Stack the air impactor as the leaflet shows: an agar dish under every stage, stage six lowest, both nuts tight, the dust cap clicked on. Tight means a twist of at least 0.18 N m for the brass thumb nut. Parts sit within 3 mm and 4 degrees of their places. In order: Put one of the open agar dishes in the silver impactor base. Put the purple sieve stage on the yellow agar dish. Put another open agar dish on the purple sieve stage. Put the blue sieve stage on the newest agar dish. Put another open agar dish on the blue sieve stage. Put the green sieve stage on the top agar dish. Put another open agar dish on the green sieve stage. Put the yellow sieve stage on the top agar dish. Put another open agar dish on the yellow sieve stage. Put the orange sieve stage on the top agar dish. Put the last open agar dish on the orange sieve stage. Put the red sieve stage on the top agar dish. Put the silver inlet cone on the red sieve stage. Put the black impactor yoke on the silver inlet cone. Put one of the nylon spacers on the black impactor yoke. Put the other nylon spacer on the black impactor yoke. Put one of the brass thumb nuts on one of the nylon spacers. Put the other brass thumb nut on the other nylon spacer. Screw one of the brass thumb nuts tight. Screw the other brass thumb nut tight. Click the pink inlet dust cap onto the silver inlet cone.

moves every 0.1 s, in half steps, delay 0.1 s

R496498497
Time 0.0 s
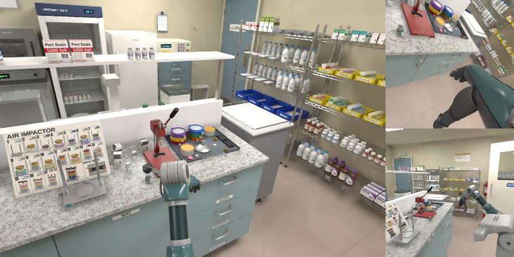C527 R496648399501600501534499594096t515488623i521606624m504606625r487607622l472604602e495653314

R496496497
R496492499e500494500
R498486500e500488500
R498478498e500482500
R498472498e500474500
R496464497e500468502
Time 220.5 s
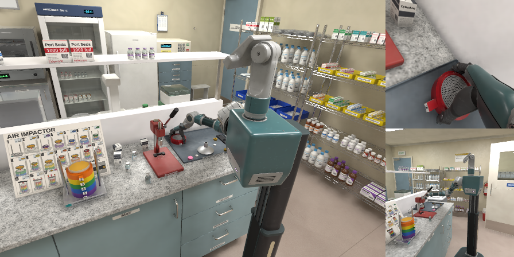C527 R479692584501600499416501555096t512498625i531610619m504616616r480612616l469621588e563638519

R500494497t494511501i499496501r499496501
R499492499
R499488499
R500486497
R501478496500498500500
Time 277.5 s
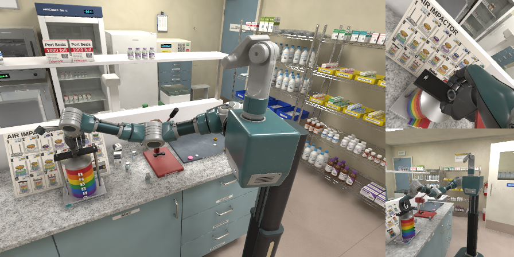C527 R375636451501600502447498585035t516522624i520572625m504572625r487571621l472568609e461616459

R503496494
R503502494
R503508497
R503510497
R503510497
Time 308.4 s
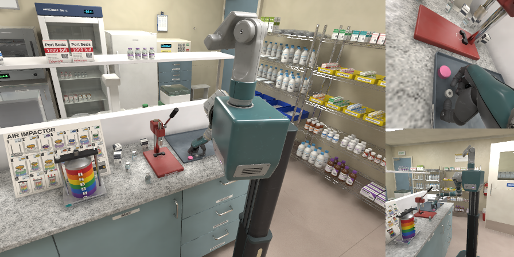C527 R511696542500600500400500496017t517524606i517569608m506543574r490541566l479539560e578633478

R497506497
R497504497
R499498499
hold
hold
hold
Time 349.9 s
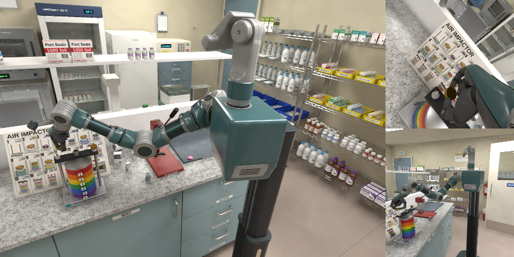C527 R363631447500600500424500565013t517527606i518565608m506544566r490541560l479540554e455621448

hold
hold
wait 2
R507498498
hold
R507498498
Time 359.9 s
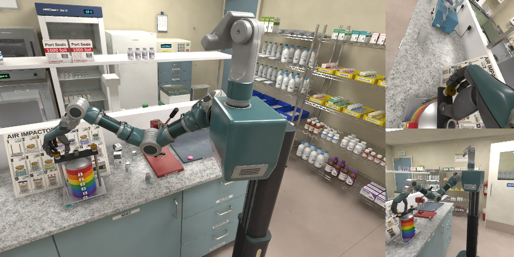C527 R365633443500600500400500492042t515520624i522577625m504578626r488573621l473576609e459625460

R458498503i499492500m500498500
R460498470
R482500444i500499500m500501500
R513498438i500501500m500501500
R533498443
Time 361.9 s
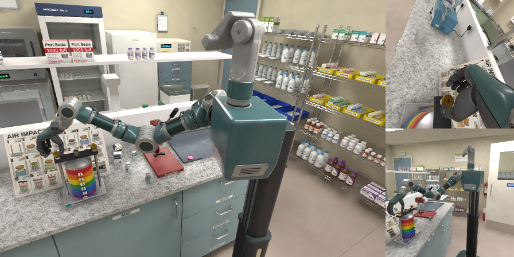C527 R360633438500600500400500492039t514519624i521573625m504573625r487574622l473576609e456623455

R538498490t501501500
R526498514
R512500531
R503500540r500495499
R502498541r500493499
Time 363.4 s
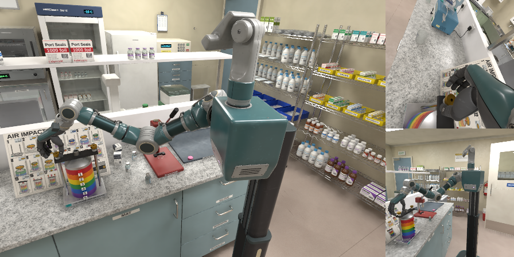C527 R360633439500600500400500492039t515519624i521573626m504573625r487574621l473576609e457622457

R505500518
R502500507
hold
hold
R507496465
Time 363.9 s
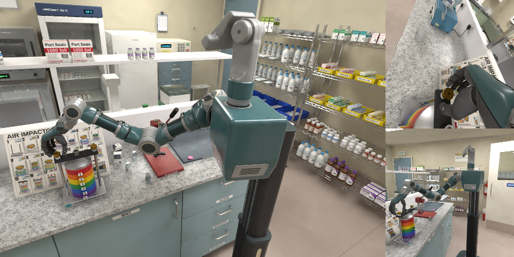C527 R361634443500600500400500493038t515520624i521573626m504573625r487574621l473576609e458623459

R512494439
R522496452
R527496487
R520500520
R509500534
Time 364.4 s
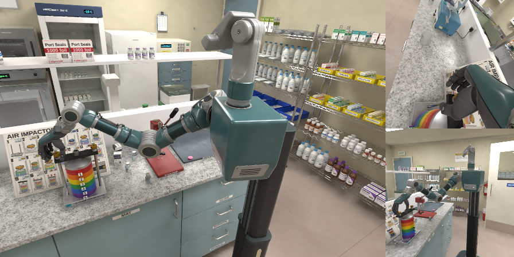C527 R365633434500600500400500492038t515520624i521573626m504573625r487576622l473576609e459626455

R502500541r500494500
R502500544r500493499
R502500547m499495499r500495499
R496500541r500499500
R475500523i499495499m500495499r500501500
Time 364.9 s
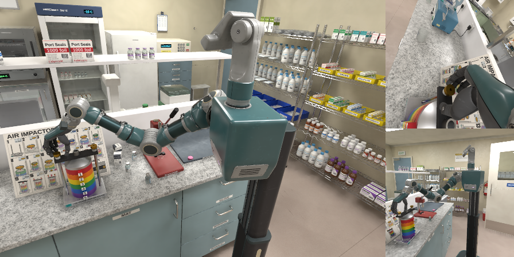C527 R364633445500600500400500492041t515521624i522579626m504574625r487572621l473576609e459625461

R456498496i499493499m500499500
R465498461m500501500
R492498439i500499500
R522498437i500501500
R537498447t504505500
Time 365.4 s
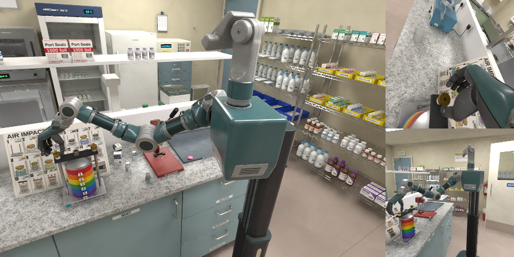C527 R358633440500600500400500493041t513516624i521572625m504573625r487573621l473576609e456621455

R541500472
R535500498
R520500520
R509500534r500498500
R502498541r500494500
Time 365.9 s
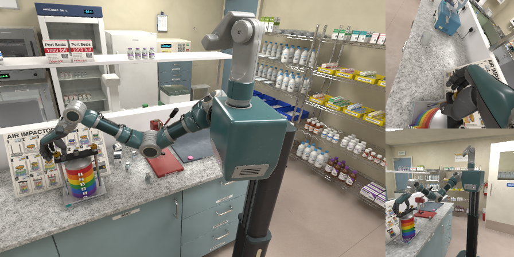C527 R365633435500600500400500492038t515520624i521573625m504573625r488579622l473576609e459626456

R502498544m500499500
R502500547r500495499
R496500541m500493499r500499500
R475500520i499495500m500495499r500501500
R456498494i499493500m500499500
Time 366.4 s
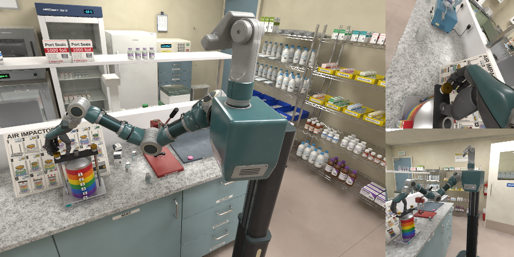C527 R364633446500600500400500492041t515520624i522579626m504574625r488572621l473576609e459625461

R465498461i500498500m500501500
R492498442
R522498437
R537498447
R541500472
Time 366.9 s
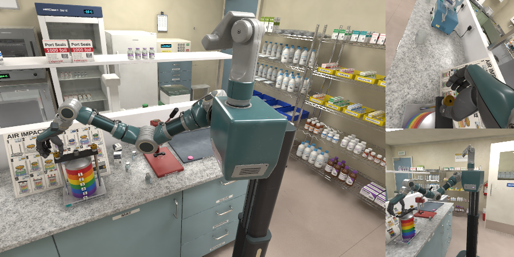C527 R359633438500600500400500493040t514518624i521573625m504573625r488574622l473576609e456622455

R535500498
R520498520
R508500532
R502500541r499494499
R503500542
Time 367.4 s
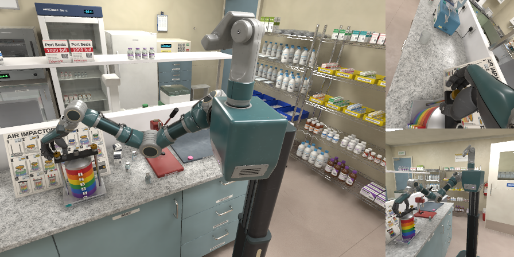C527 R365633437500600500400500492038t515520624i521573625m504574625r488579622l473576609e459626457

R502500547r500495499
R496498541m499493499r500499500
R476498522m500495499r500501500
R457498495i499493499m500499500
R465498461i500498500
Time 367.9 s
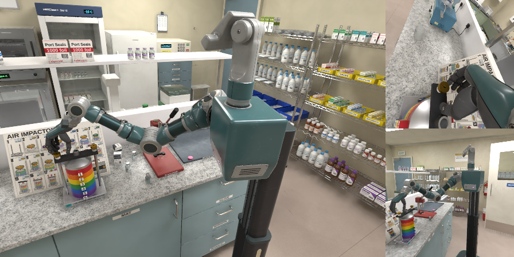C527 R361633447500600500400500493038t515520624i521574625m504572625r487573621l473576609e457622460

R491500444m500501500
R518500459i500501500m500501500
R529500487
R523500514
R510500524
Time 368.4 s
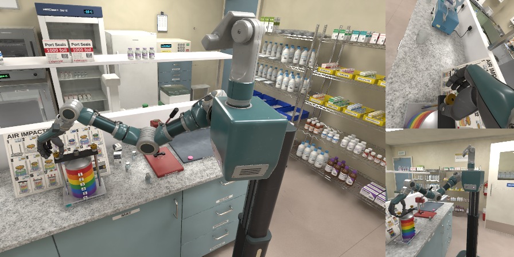C527 R361634440500600500400500492038t515520624i521573625m504573625r487574621l473576609e458624457

R504500515
R503498503
hold
hold
R507498470
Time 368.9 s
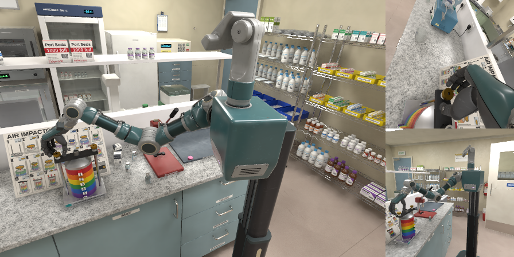C527 R361634443500600500400500492038t515520624i521573625m504573625r487574621l473576609e458623458

R511496446
R519496457
R524496487
R517500517
R509500531
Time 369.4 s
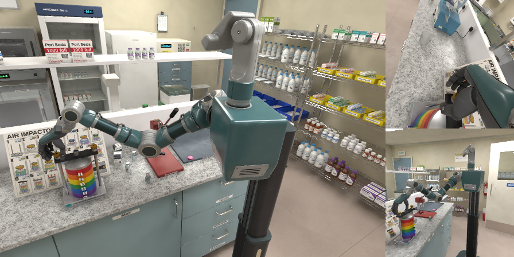C527 R365633436500600500400500492038t515520624i521573625m504573625r487577622l473576609e459626456

R503500537
R502498538r501495500
R501498542m500495499
R496498538m500494499r501500500
R478500520r500501500
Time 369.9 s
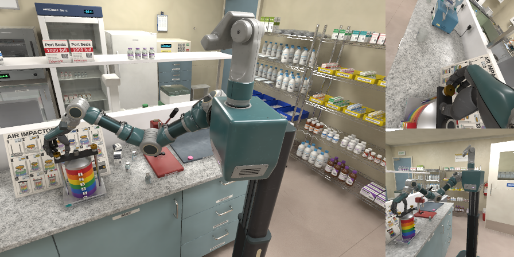C527 R364633445500600500400500492041t515520624i522578626m504574625r488573622l473576609e459625461

R462500496i499494500m500499500
R470498462i500498500m500501500
R492498442
R520496442i500501500
R536498454
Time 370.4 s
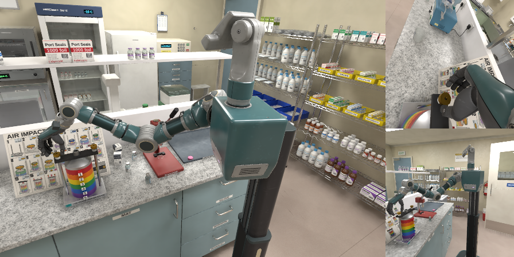C527 R358633442501600500400501493042t512516624i521572625m504573625r488574622l473576609e456621457

R538500478
R531500500
R517498517
R507500530
R502498535r499495499
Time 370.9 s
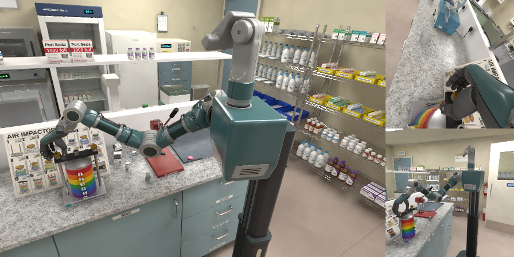C527 R365633437500600500400500492038t515520624i521573625m504574625r488578622l473576609e459626457

R502498538r499495499
R501498542m499495500
R496498538m499494499r501500500
R478500520i499496499r501501500
R460498495i499494499m500500499
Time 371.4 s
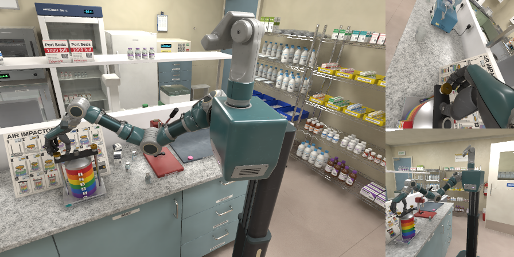C527 R364633446500600500400500492040t515520624i521578626m504573625r487573621l473576609e459625461

R470498462i500498500m500501500
R495498442
R520498442i500501500
R535498453
R536500477
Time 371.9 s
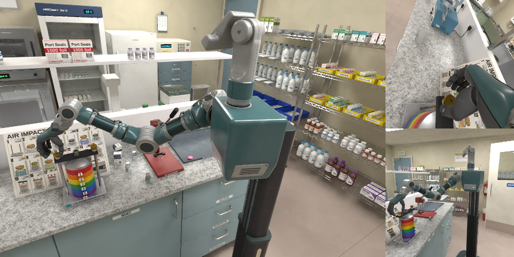C527 R359633438500600500400500492039t514519624i521573625m504573625r488574621l473576609e456622456

R531500500
R519498518
R507498530
R503498537r499495500
R502500541m500499500r499494500
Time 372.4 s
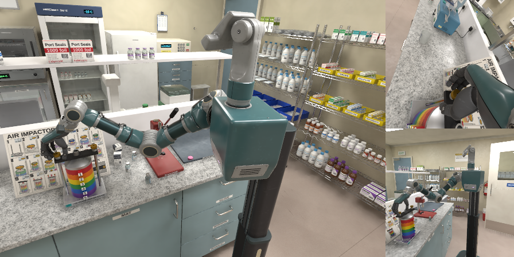C527 R365633438500600500400500492039t515520624i521573625m504575625r488577622l473576609e459626458

R501500545r499495500
R496498538m500494499r500499500
R478498520i499495500r500501500
R462498494i500495500m500499500
R471498461i500498500m500501500
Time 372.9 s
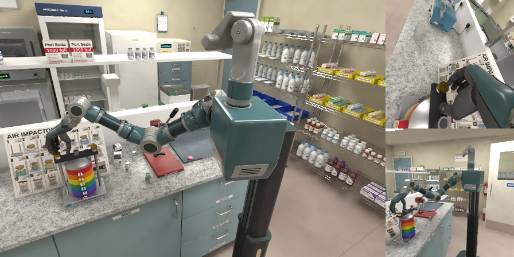C527 R361633447500600500400500493038t515520624i521574625m504572625r487573622l473576609e457622460

R492498445
R516498460i500501500
R528498488i500501500
R523502514
R509500523
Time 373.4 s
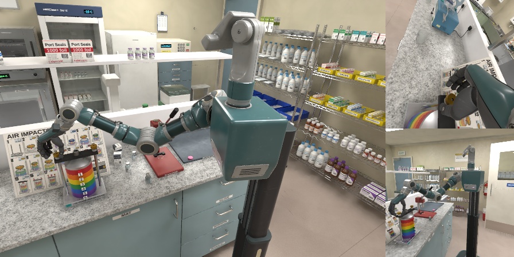C527 R361634440500600500400500492038t515520624i521573625m504573625r487573622l473576609e458624457

R502500516
hold
R504498496
hold
Rt500503500i500497500m500498500r500497500l500498500
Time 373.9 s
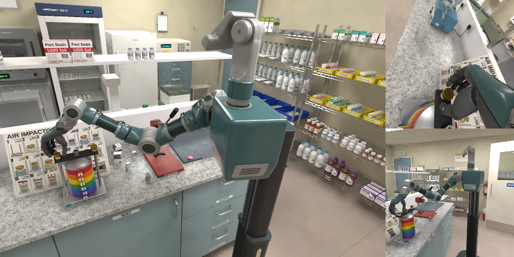C527 R361634443500600500400500492038t515520624i521573625m504573625r487573622l473576609e458624458

Rt500508500i500492500m500492500r500491500l500492500
Rt500512500i500488500m500488500r500488500l500489500
Rt500508500i500492500m500492500r500495500l500492500
Rt500506498i500497499m500500499r500498500
Rt501516494i500492497m500499498
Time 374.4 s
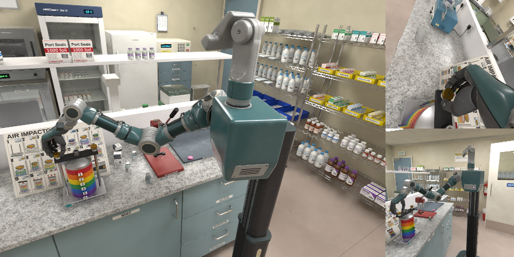C527 R361634443500600500400500492022t515529625i521566626m504565626r487564622l472565609e458624458

Rt503528488i499486494m500495496
Rt503528488i499484494m500493497
R501496499500502500500t502521493i499486496m500492498r500498500l500498500
R500496500500510500500t502519493m501492498r500497500
R501496499501518501500t502523491i499484495
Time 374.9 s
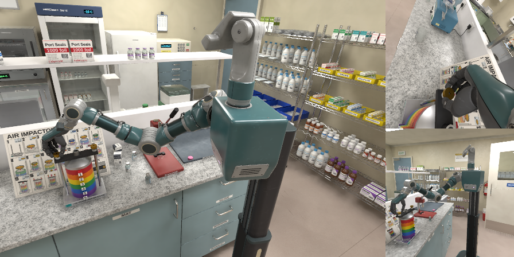C527 R362634443500600500400500493019t515532623i521566625m503566624r487563622l472565609e458624458

R501496499501522501500t503527489i499483494m501491497
R503498500500524500500t504528488i499483494
R503496500500524500500
R503496500500524500500
R503496500500526500500
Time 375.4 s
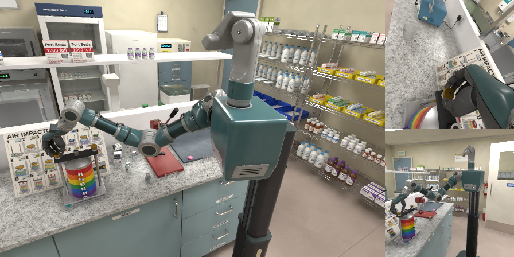C527 R362634442500600500401500512018t514532623i522565625m504566625r487561622l472563609e458624456

R501498501500526500500
R501498501503524500500
R503496500503524500500
R503496500500524500500t507528488i498483494
R501498501500524500500
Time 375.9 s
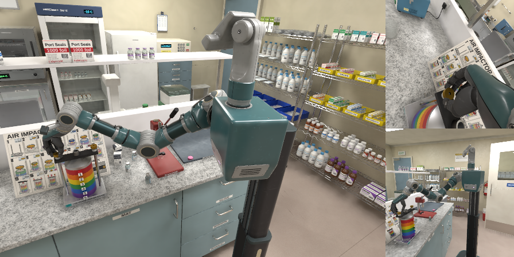C527 R362634442500600500406500535018t513532623i523565625m504566625r487561622l472563609e457624451

R503498503500518500500
R504496501501512499500
R501498501501510499500t508528488
R503498503500508500500
R504496501500508500500
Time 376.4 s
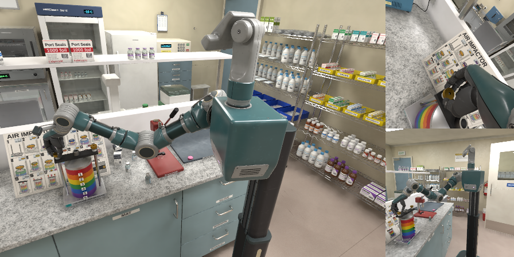C527 R361634442500600500412500547018t513532623i523564625m504566625r487561622l472563609e456623449

R504498501500510500500
R504498501501510499500t509528488i497482494e493490504
R504496501501508499500
R503496503500508500500
R504498501500510500500e496490504
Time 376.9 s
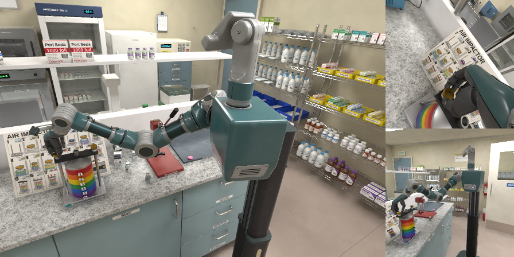C527 R361634442500600500415500553018t515532623i522565625m504565625r487561622l472563609e455622450

R504498501500510500500e493488507
R504498501500508500500e493488504
R504498501500508500500e493490499
R504498501501510499500
R504498501501510499500
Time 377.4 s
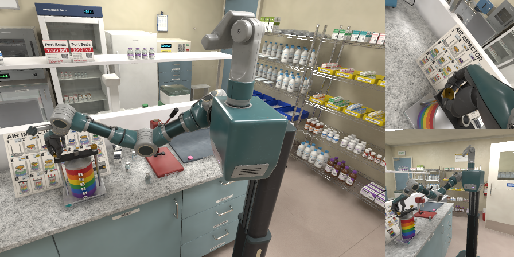C527 R361634442500600499419500558018t515532623i522565625m504565625r487561622l472563609e455621451

R504498499500498500500
hold
hold
hold
hold
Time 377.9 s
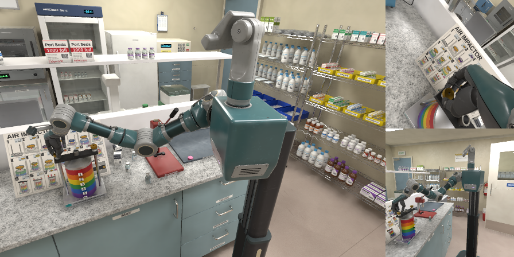C527 R361634442500600500419500559019t515532623i522565626m503565625r487561622l472563609e455621450

Rt506520493i498487496m500494498
Rt502506498i499496499m500498499
Rt500499500i500501500m500501500r500501500l500501500
Rt500499500i500501500m500501500r500502500l500502500
Rt500498500i500502500m500502500r500503500l500503500
Rt500498500i500502500m500502500r500503500l500503500
Rt500493500i500505500m500506500r500508500l500508500
Rt500492500i499507499m501506500r500510500l500510500
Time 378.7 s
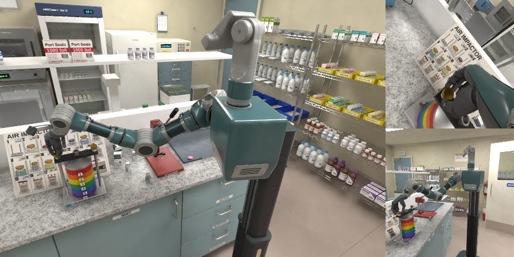C527 R361634443500600500419500559025t515528624i522569626m503568625r487564622l472567609e455621450

Rt500493501i499504500
Ri499501500
hold
hold
R501498499500474500500
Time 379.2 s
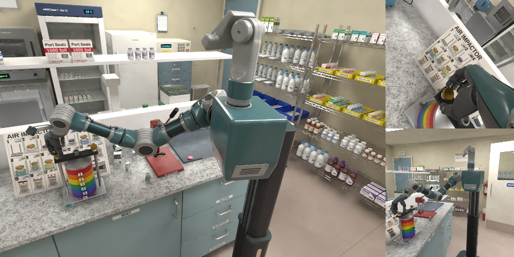C527 R361634442500600500419500559038t515520625i521573626m504574625r487574622l472576609e455621450

R501496501500448500500
R503496503500438500500
R504498501499436501500
R504498499499436501500
R503498497499440501500
